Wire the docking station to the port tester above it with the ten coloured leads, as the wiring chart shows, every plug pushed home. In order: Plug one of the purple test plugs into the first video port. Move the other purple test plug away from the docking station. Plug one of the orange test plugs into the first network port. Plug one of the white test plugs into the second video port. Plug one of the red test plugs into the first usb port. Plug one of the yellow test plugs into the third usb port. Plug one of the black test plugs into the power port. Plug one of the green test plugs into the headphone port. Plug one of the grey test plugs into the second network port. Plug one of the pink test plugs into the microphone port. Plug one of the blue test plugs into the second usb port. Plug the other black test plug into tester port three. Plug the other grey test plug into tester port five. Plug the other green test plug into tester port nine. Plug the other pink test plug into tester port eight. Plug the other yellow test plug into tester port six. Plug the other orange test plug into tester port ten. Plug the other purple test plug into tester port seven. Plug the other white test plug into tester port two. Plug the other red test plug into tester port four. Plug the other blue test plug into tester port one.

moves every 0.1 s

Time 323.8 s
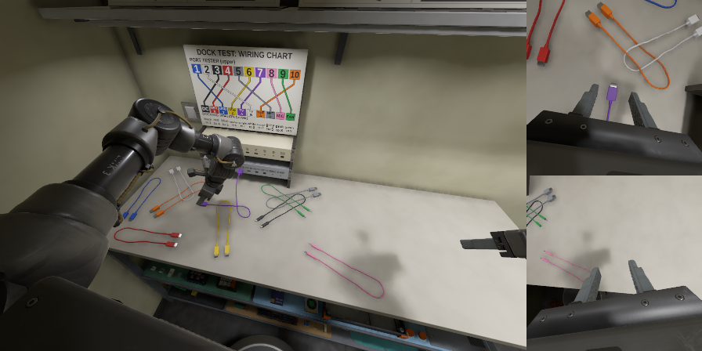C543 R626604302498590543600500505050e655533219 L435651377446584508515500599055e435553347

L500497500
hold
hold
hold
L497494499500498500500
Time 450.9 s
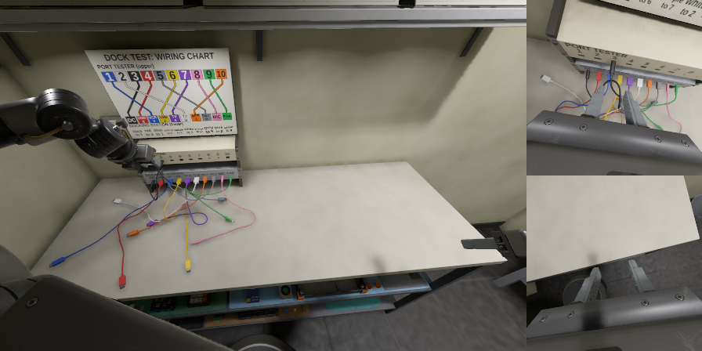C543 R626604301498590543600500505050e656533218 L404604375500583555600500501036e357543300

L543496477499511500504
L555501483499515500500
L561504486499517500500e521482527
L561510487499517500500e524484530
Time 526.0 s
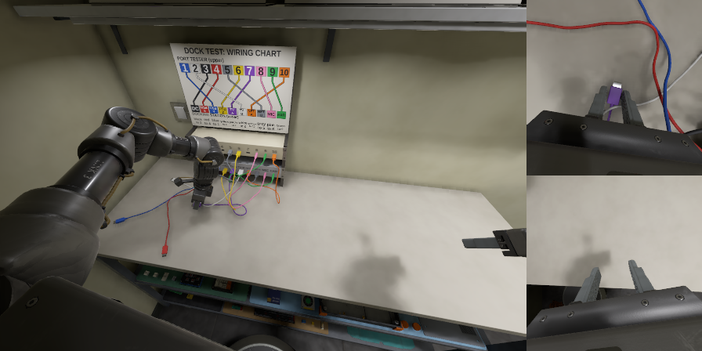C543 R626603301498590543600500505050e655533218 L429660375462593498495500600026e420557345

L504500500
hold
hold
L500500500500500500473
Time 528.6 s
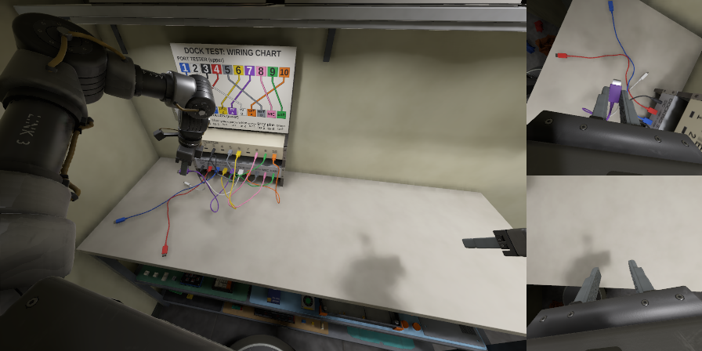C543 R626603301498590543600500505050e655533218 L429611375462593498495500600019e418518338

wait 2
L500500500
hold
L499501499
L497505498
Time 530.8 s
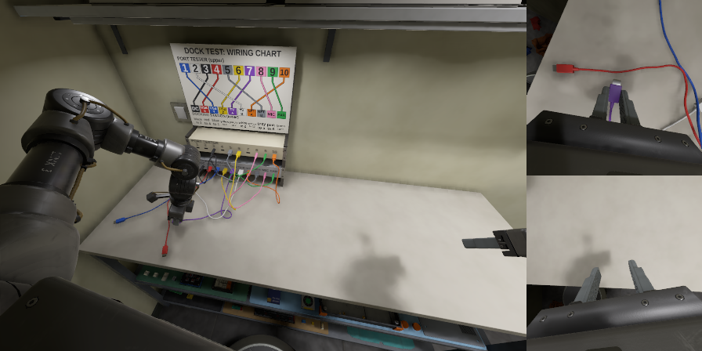C543 R626603301498590543600500505050e655533218 L418653350463593498495500600019e403545340

hold
hold
hold
L504500496500502500500
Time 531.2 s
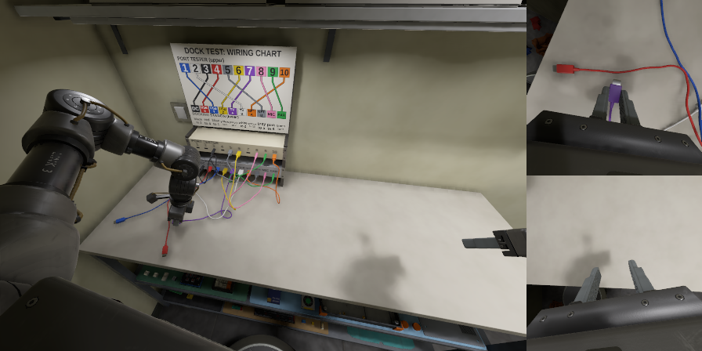C543 R626603301498590543600500505050e656533218 L418653350463593498495500600019e403545340

L509500491500506500500
L516501484500512500500
L522501477500517500500
L529501472500521500500
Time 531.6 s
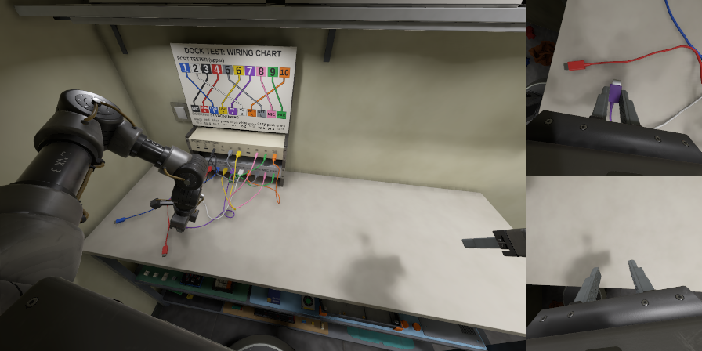C543 R626603301498590543600500505050e656533218 L425654342463593505514500599019e407546342

L535500471500526500500e541504512
L541499474500530500500
L543497478499532500500
L543492485499533500500
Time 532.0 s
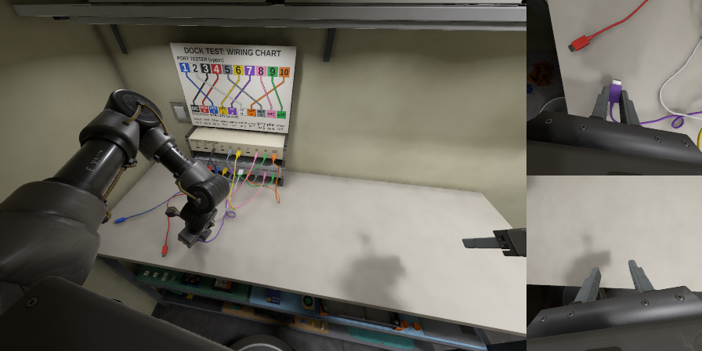C543 R626603301498590543600500505050e655533218 L442653332469593520555500584019e426548346

L539486492500534500500
L531475502500533500500e529479499
L523466510500532500500e512459496
L515459518500529500500e489450492
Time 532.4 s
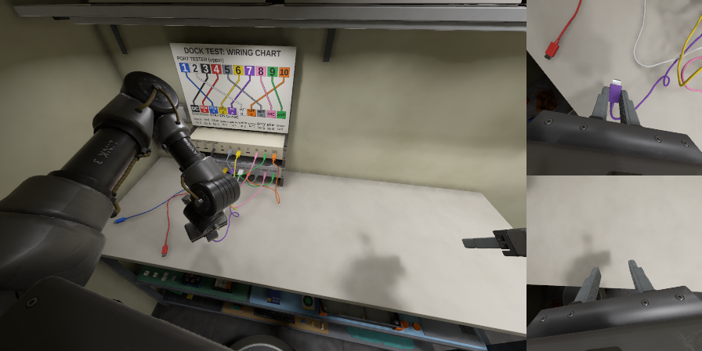C543 R625603301498590543600500505050e655533218 L454641334481593532587500549019e439539346

L511455524500527500500e466453489
L510455530500524499500e452460485
L511457534500522499500e449471484
L513459537500520500500e454481485
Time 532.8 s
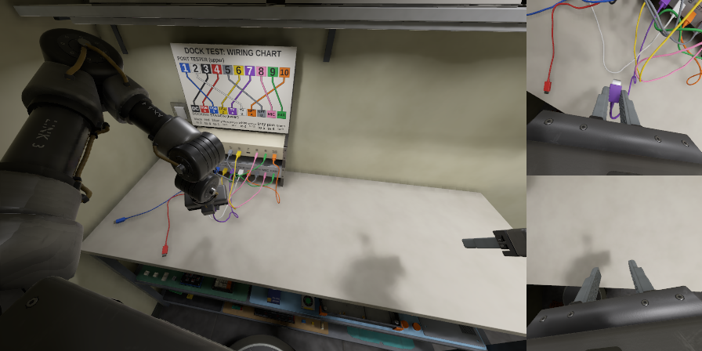C543 R626603301498590543600500505050e656533218 L459623346494593537599500517019e423523341

L514460540500518500500e463484485
L516465541500516500500e476485487
L519471542500515500500
L522481542501512500500
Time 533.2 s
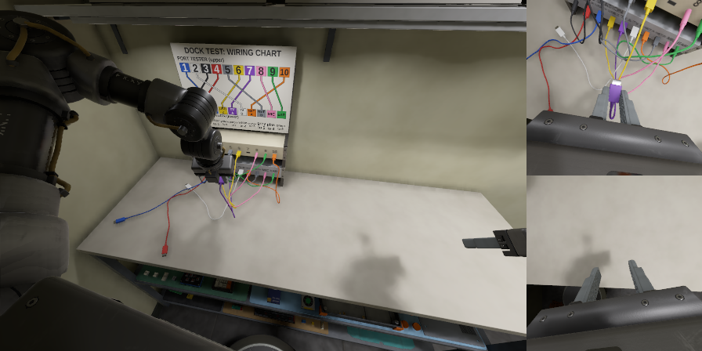C543 R626603301498590543600500505050e656533218 L466609364502593537600500495019e412517336

L524490542501509499500
L526499543501507499500
L526505544500506500500e525509510
L524509541500504500500e527509510
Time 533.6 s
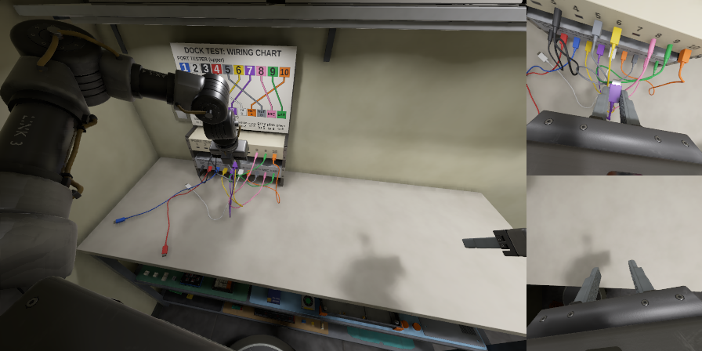C543 R626603301498590543600500505050e656533218 L477609381506593536599500485019e419519339

L520510538501503500500
L514512533
L509513528
L504511521
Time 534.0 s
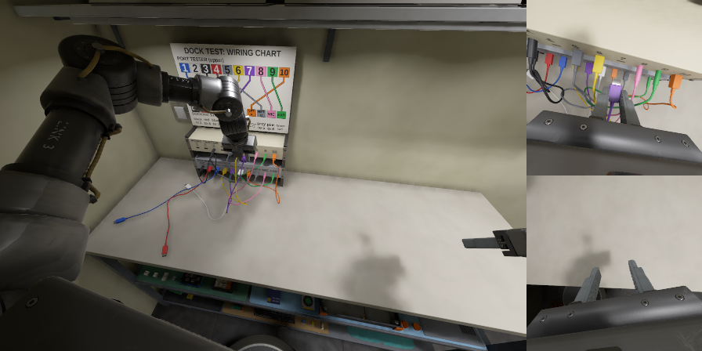C543 R626603301498590543600500505050e655533218 L482614395506593536599500483019e428524342

L502508514
L501504508
L501502503
hold
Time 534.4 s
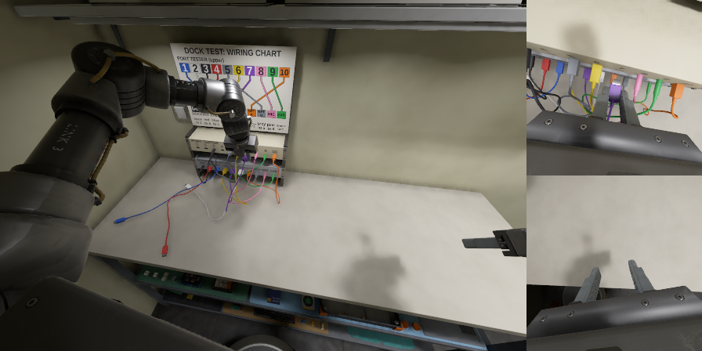C543 R626603301498590543600500505050e655533218 L483615398506593537599500483019e430527343

hold
hold
L500500503
L501500507
L502500511
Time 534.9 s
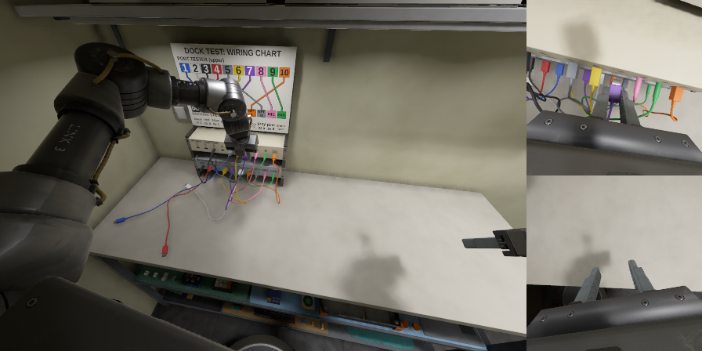C543 R626603301498590543600500505050e656533218 L483615400506593537599500483019e431527344

L503500513501501500500
L502501513
L501501512502500500500
L501501511
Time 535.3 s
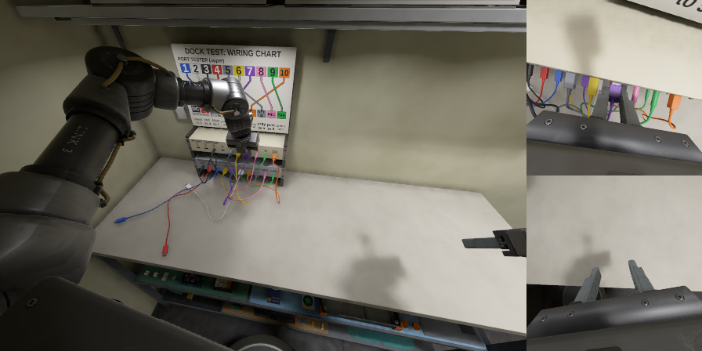C543 R626603302498590544600500505050e656533219 L484616404506593537598500482019e434529345

L501501511
L501501510502500499500
hold
hold
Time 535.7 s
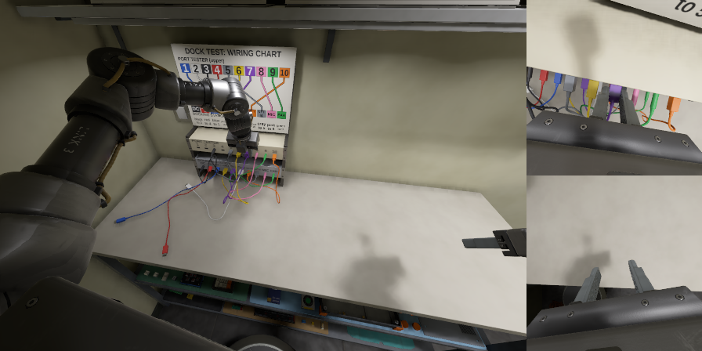C543 R626603302498590544600500505050e656533219 L484616405507592538598500482019e434529345

L500500505
L500500502501499500500
L500500500500499500500
L500500498
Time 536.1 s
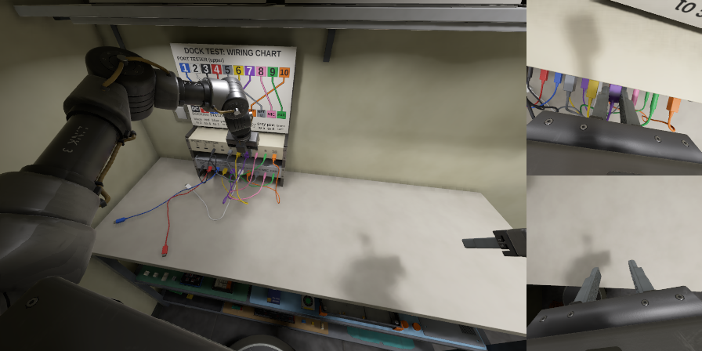C543 R626603301498590543600500505050e656533218 L484615404507593537598500483019e434529344

L500500498500500500500
hold
L500500498499500500500
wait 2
L500500499500500500510
L500500500500500500509
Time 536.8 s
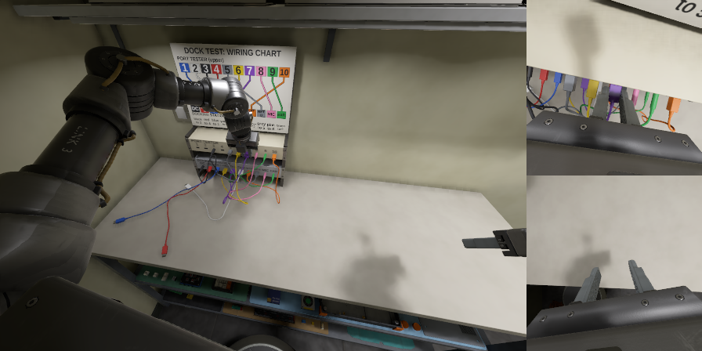C543 R626603301498590543600500505050e655533218 L484615404507592538599500483019e433529344

hold
hold
L499498498
L499495495
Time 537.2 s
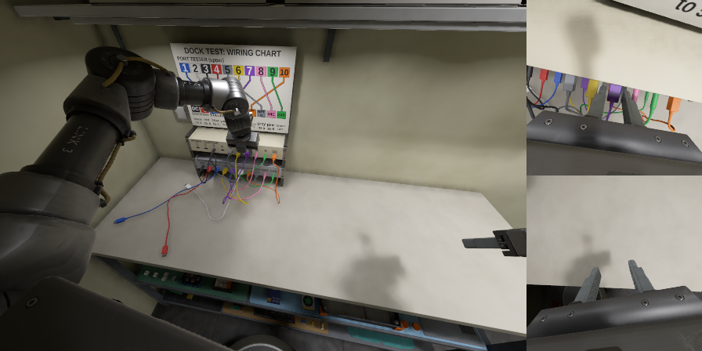C543 R626603301498590543600500505050e655533218 L484615404506593537599500483028e433529344

L498490489
L497485483
L496480476e486481493
L493478470e483478491
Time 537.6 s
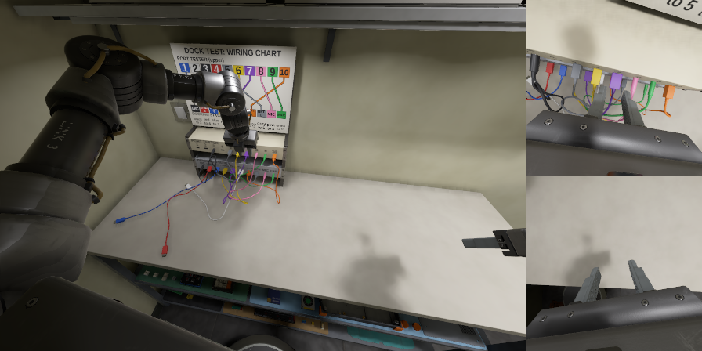C543 R626603301498590543600500505050e655533218 L483610397507592538599500483028e429524342

L486479467501497500500e478479489
L477482468501494500508
L464489472502488500500
L452495478503482500515
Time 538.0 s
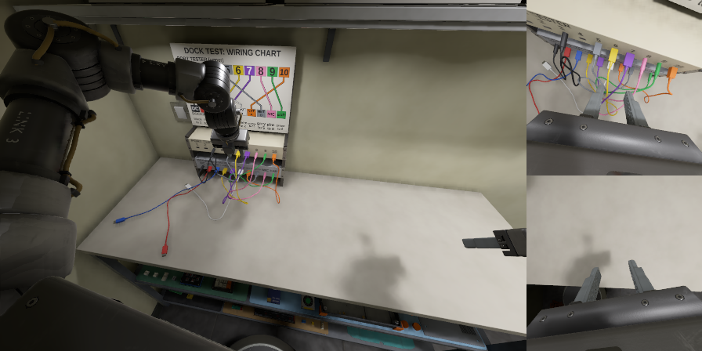C543 R626603301498590543600500505050e655533218 L474602385503591541600500492036e418516338

L441501486505478500500
L434503492506475501503e465499488
L430503497506473502500e470499488
L431501501506473502500
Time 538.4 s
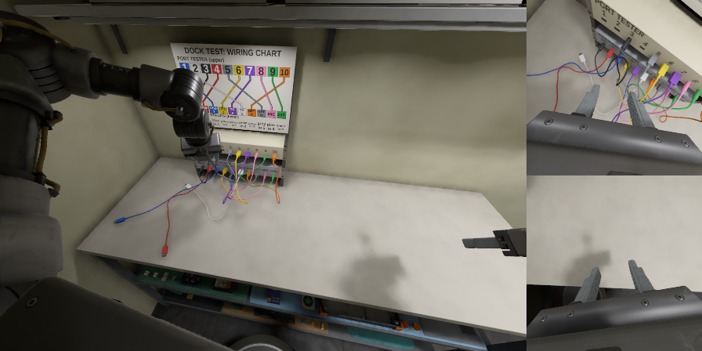C543 R626603301498590543600500505050e656533218 L448603380488588546597500526050e404516333

L434503508506473503500
L438506516505474503500
L446511526504477504500
L455516533504480504500e506514509
